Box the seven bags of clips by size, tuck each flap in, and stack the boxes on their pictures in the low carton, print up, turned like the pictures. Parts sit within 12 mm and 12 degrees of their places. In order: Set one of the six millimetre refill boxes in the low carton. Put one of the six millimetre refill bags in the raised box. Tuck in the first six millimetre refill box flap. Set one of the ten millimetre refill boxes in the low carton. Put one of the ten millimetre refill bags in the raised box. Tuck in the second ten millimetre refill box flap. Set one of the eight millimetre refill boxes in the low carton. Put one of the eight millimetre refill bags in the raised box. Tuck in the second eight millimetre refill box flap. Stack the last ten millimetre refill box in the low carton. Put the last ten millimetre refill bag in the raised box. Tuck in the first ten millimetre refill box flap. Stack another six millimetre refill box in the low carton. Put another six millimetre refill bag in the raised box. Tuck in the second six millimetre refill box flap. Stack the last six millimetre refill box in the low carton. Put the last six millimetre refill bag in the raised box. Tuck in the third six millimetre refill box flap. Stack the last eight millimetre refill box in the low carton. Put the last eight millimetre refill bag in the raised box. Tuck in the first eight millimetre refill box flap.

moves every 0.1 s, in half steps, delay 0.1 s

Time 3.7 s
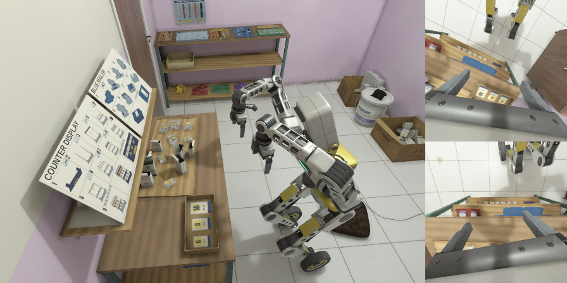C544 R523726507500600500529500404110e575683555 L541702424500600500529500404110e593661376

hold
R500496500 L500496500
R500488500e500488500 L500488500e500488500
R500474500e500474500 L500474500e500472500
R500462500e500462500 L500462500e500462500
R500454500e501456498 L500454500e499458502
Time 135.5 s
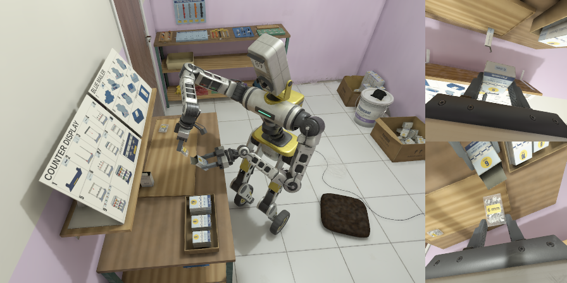C544 R452704454466594492506494400040e462648528 L473729449403517483518500402051e586752435

R528520464509480501500e511500456
R512522469
R503514482
hold
hold
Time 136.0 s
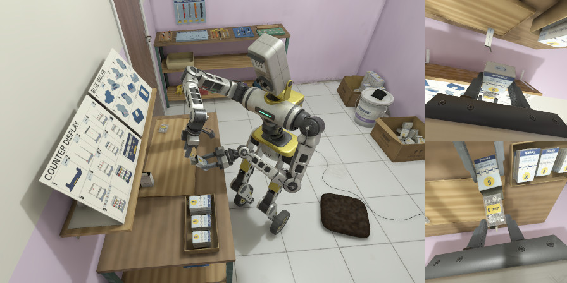C544 R457707447466594494519500402040e464649521 L473729449403517483518500402051e586752435

hold
hold
R503510500
R510522500500502500500
R520532502
R527536504
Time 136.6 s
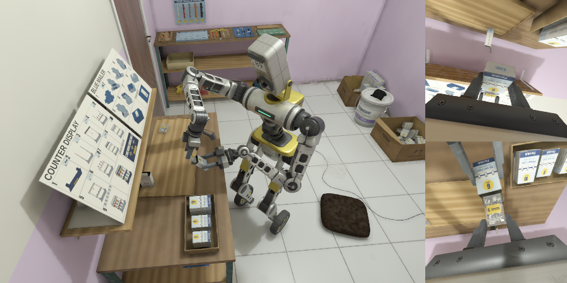C544 R459710447466594494517500402040e464649520 L473729449403517483518500402051e586752435

R530536506
R528534505
R522526503
R513514502500500500510
R504506501
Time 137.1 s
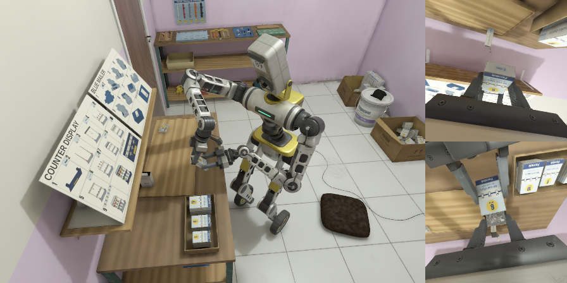C544 R466719448466594494517500402051e463651518 L473729449403517483518500402051e586752435

hold
hold
hold
hold
R497494500501500491500
R491488499503500478470
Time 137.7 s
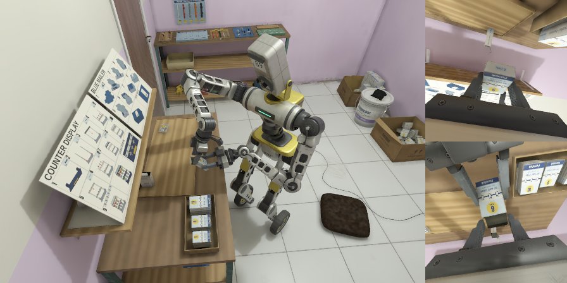C544 R466719448468595494518500402050e463652519 L473729449403517483518500402051e586752435

R482484497508500461500
R473482496510500448500
R469494495508500447500
R466510496508500454500
R469528495506498467500
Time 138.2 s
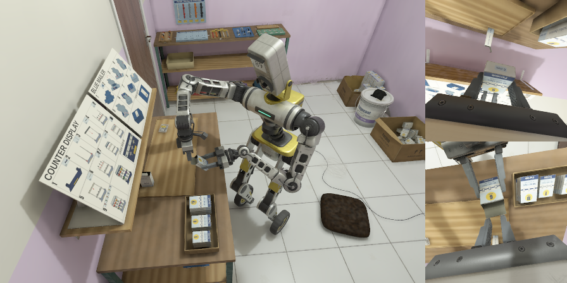C544 R459717447510599502517500402020e459661518 L473729449403517483518500402051e586752435

R476538495503498478500
R494536498503500490500
R512524501
R522498503
R525478506e503478510
